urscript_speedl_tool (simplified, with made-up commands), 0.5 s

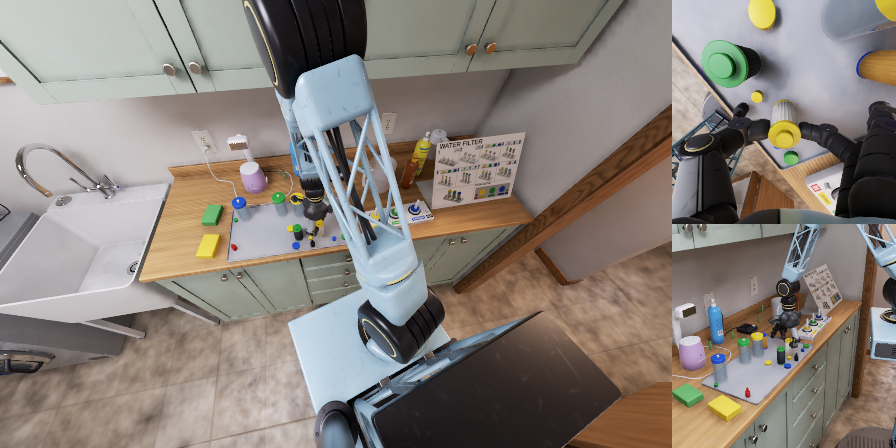R -72 773 545, 0 100 1, 37 -1 93, 30, tips 0 -27 158, 30 114 166, 0 26 160, -30 113 166. Camera 1733, 0 81 58, 100 0 0

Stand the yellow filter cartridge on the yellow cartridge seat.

speedl(in_tool([-0.093, 0.070, -0.104, 0.01, 0.00, -0.28]), a=5)
rq_move(229)
set_thumb([0.000, 0.000, 0.000])
set_index([0.000, -0.022, 0.012])
set_middle([0.000, 0.000, 0.000])
set_ring([0.000, -0.024, 0.012])
